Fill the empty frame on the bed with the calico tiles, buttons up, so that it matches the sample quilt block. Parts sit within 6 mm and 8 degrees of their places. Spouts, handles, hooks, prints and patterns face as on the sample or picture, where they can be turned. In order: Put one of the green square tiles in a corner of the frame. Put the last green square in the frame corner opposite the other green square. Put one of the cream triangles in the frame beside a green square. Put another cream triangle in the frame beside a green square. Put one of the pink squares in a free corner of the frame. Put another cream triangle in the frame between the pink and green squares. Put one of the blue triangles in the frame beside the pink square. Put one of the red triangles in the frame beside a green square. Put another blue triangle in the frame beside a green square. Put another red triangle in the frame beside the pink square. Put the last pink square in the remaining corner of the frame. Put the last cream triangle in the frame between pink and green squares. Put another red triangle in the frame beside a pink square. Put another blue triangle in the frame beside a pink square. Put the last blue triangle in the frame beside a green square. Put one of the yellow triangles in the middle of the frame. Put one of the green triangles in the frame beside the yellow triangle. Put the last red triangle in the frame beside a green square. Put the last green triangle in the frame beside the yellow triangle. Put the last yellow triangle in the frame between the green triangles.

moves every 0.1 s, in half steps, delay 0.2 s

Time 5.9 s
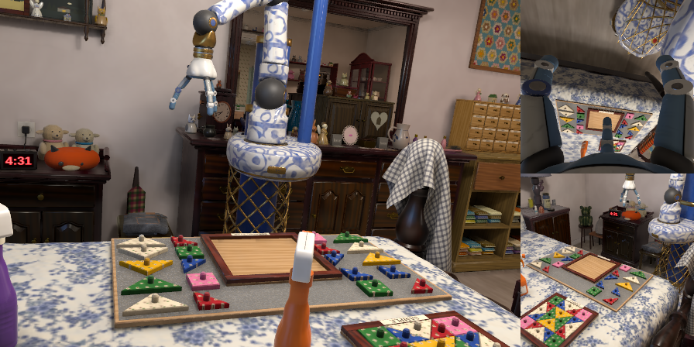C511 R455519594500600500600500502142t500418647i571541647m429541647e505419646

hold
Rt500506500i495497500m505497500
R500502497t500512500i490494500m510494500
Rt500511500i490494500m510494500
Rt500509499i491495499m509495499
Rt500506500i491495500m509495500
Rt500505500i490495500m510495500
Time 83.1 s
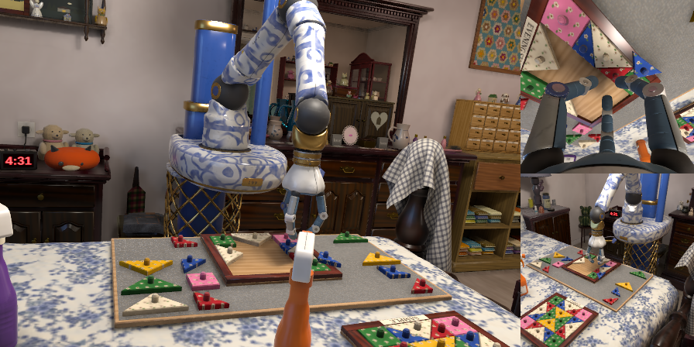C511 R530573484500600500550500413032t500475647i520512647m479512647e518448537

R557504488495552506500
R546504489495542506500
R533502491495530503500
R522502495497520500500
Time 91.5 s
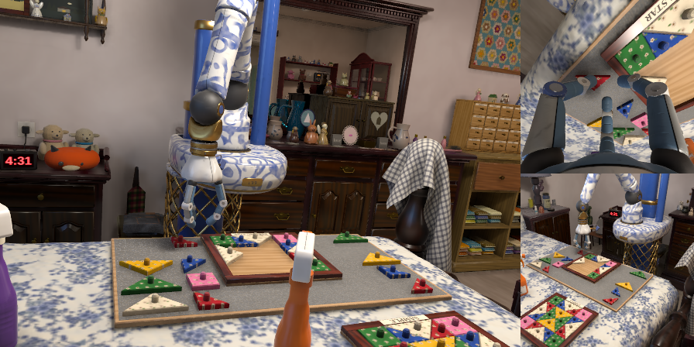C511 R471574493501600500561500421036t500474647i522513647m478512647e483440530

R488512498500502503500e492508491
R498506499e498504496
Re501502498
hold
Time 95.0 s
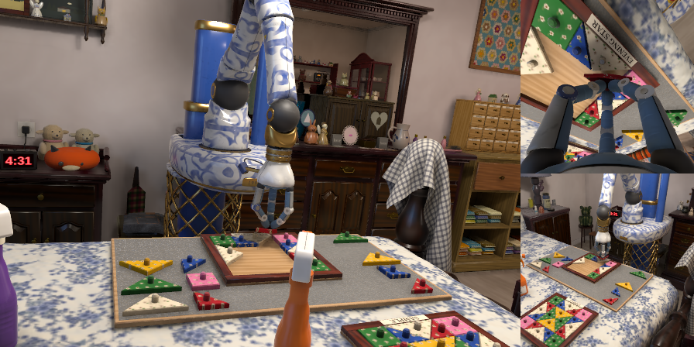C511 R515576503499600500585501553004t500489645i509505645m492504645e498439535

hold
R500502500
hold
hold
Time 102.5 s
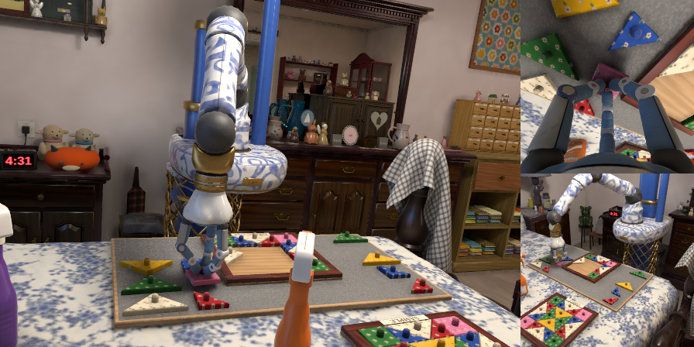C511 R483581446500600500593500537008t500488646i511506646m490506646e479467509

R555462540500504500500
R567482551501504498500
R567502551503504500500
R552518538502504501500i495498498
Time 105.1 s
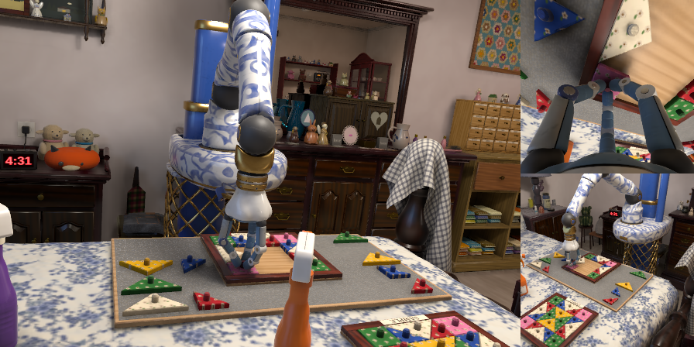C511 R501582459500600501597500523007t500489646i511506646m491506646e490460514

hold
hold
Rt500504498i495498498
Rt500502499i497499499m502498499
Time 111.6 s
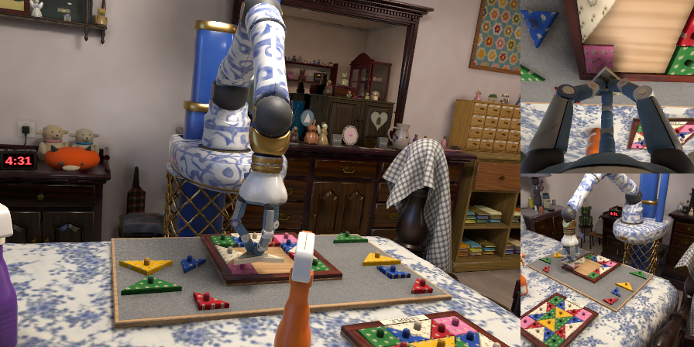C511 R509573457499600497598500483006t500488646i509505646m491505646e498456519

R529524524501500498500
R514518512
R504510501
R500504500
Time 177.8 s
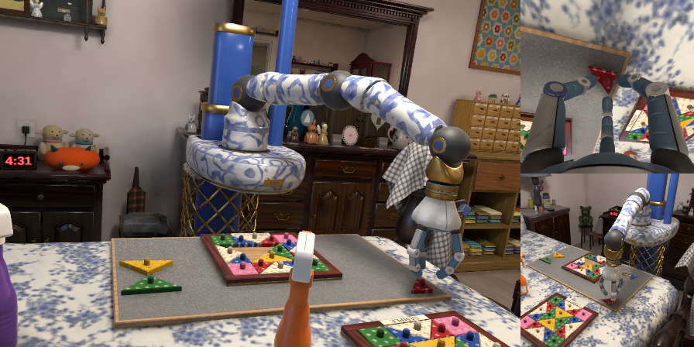C511 R594578463500600500504500400036t500474647i523513647m478513646e549495527

R494538498500498500500t500511500i490495500m509494500
R496532499t500512500i490494500m510494500
R500512500t500504499i497498499m503498499
Rt500504498i495497497m506497497
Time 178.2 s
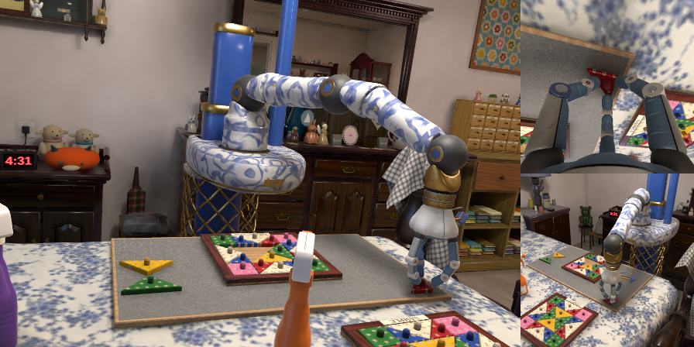C511 R593584463500600500505500400023t500482647i517510647m483510647e548497527

R500500500t500502500i498499500m502499500
Rt500503501i498499501m502499501
Rt500502501i498499501m502499501
Rt500501500i499500500m501500500
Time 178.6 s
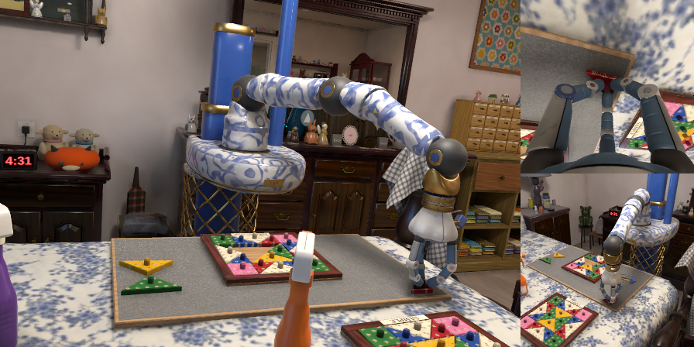C511 R593584463500600500505500400012t500487646i512507646m488507646e548498527

Rt500504498i495497498m505497498
hold
R500498500
R500490500
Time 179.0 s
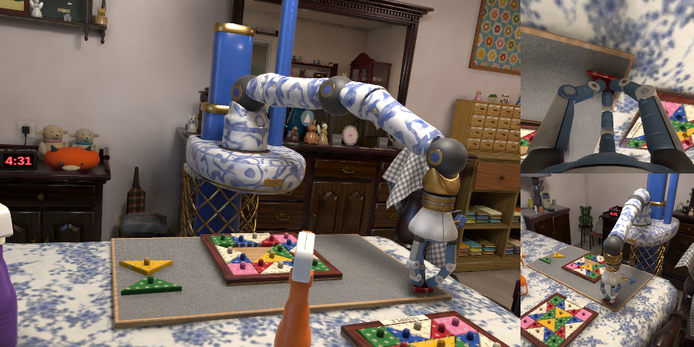C511 R593584463500600500505500400006t500490646i510506646m490506646e548498527

R497478500
R493468502500498500500
R485460503500494500500
R461458509500482500500
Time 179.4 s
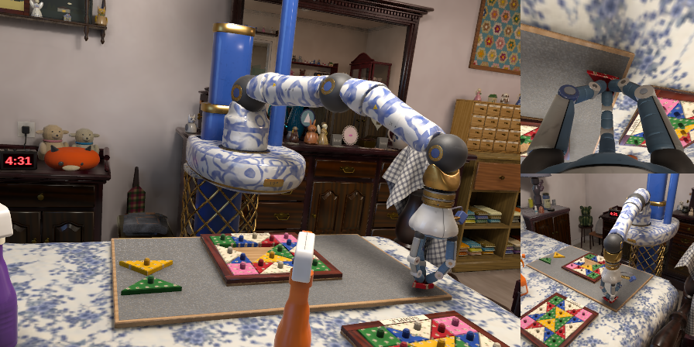C511 R593581463500600500505500400005t500490645i509505646m491505646e548496527

R435460516500470500500
R406472526500456503500
R386490530500448503500
R377500533502444501500
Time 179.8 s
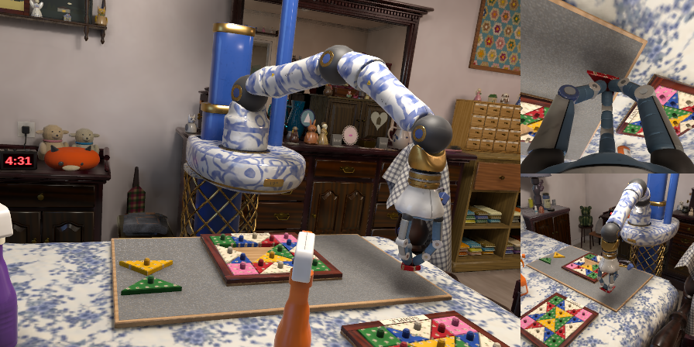C511 R583573465501600499521499402005t500490645i510505646m491505646e546480529

R374500533502444501500
R375500534502442501500
R378500534502442501500
R374500533502442504500
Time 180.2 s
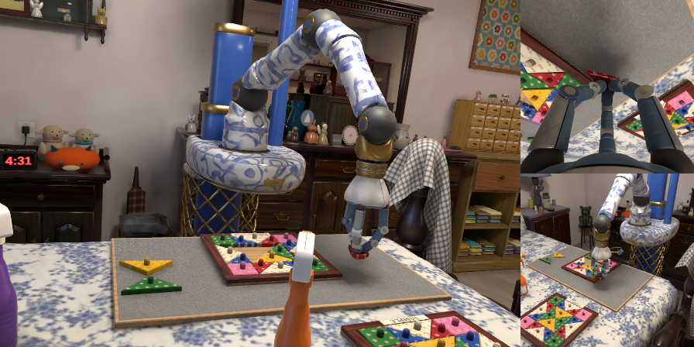C511 R557573472501600499558499418005t500490645i509505646m491505646e534460531

R375500531502444504500
R377500533502444501500
R377500533502442501500e422470503
R377500533502442501500
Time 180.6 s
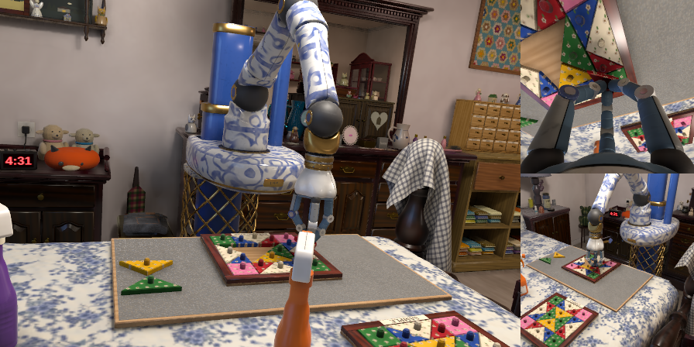C511 R531573479500600499586499449005t500490645i510505646m491505646e518449530

R381500531502444501500
R393504528502452501500
R413512524500460503500
R440520515500470503500m503500499
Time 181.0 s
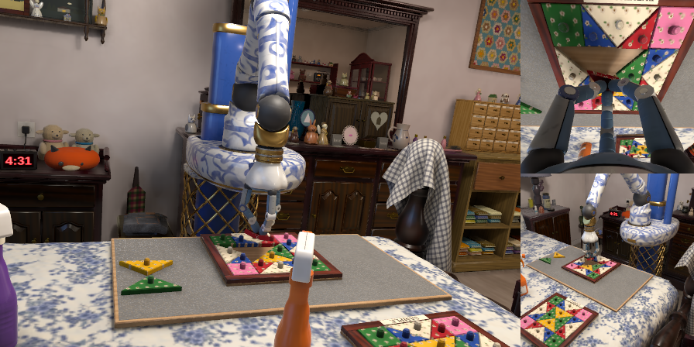C511 R506573486501600500599499488005t500490645i510505646m491505646e500444531

R460526511502482501500
R481520505502492501500
R494512501
R500504500m503499499
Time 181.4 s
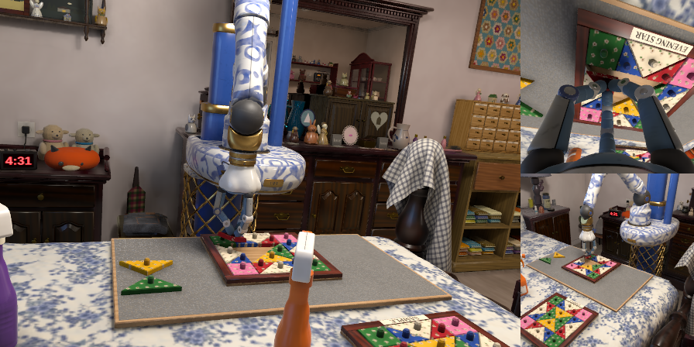C511 R494577489500600500600500506005t500490645i510505646m491505646e490444530

R500502500
Ri497499498
hold
hold
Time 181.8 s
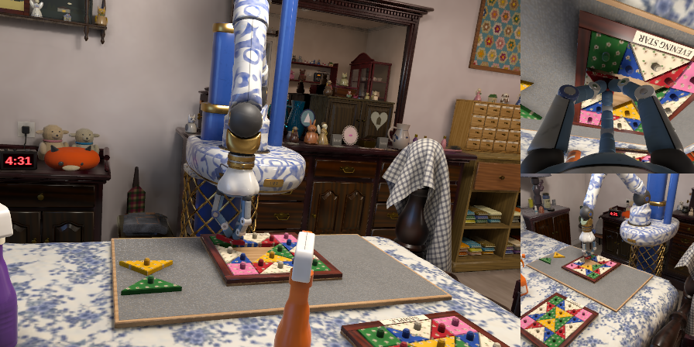C511 R494578489500600500600500507005t500490645i510505646m491505646e490445529

hold
hold
R501502498500496500500
R504506495500490500500
R507508495500488500500
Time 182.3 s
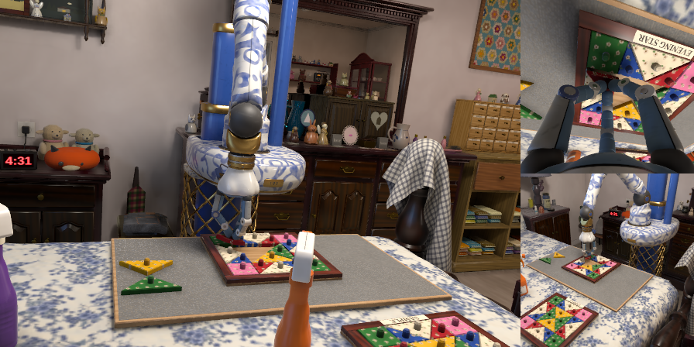C511 R494578489500600500600500507005t500490645i510505645m491505646e490445529

R504508498
R500510500
R497510500
R497510500m503499498
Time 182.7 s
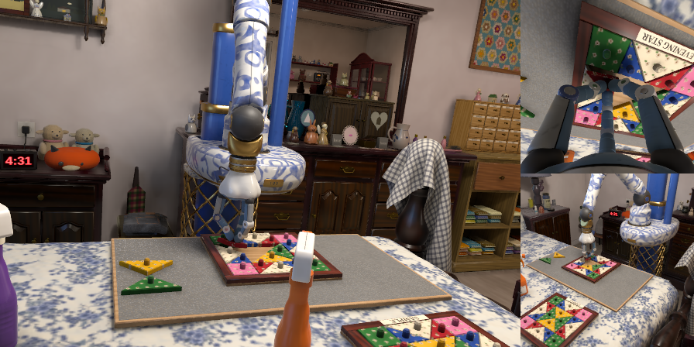C511 R495580488500600500599500513005t500490645i510505645m491505646e490446528

R497508500
R496506502
Rm502499499
R497500500i497499499
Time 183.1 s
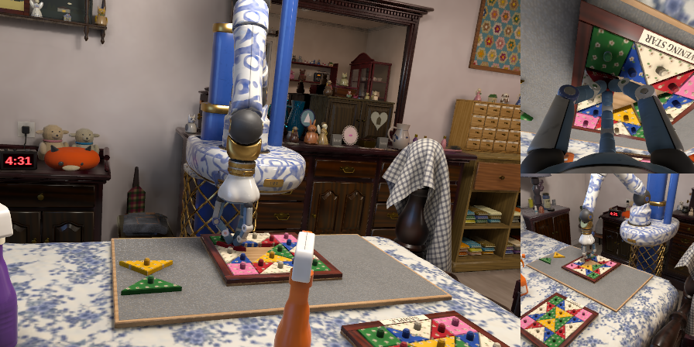C511 R495582488500600500599500513005t500490645i510505645m491505645e490448527

R497500500
hold
hold
hold
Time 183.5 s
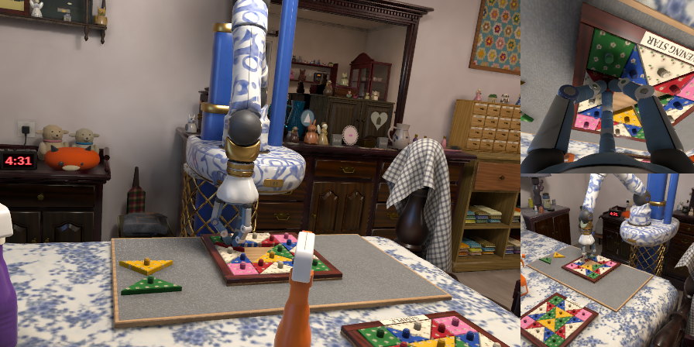C511 R494582488500600500599500513005t500490645i510505645m491505645e490448527

Rt500501500i498500499m501499499
Rt500499500i501500500m499500500
Rm499501500
Rt500498500i502501500m499501500
Rt500497500i502501500m498502500
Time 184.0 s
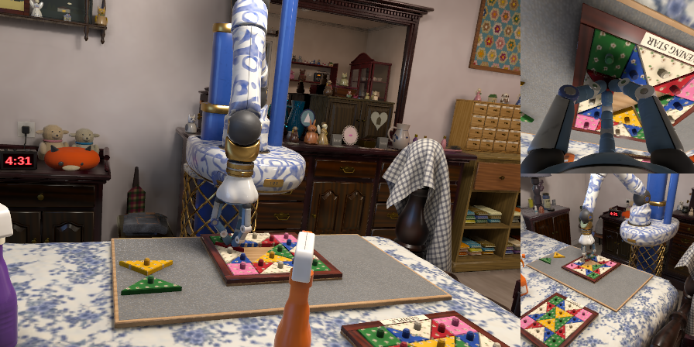C511 R494582488500600500599500513005t500490646i510506646m490505645e490448527

Rt500496500i503502500m497502500
Rt500490501i508505501m492505501
Rt500488501i510506501m490506501
Rt500490501m491505501
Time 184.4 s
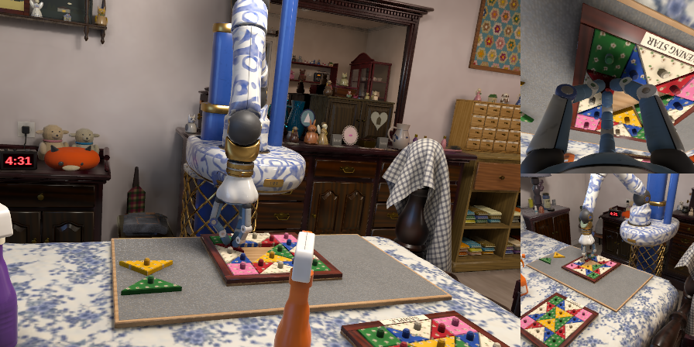C511 R494582488500600500599500513011t500487645i512506646m488507645e490448527

hold
Ri502502500
Rt500499500
R500492500
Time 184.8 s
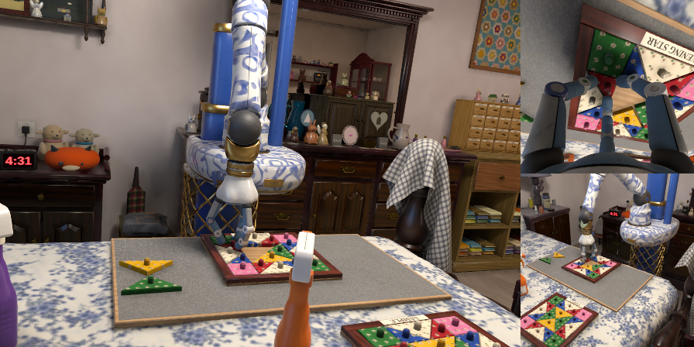C511 R494582488500600500599500513034t500475647i521512647m479512647e490448527

R500480500
R498468499
R495462493
R485468474500504500500
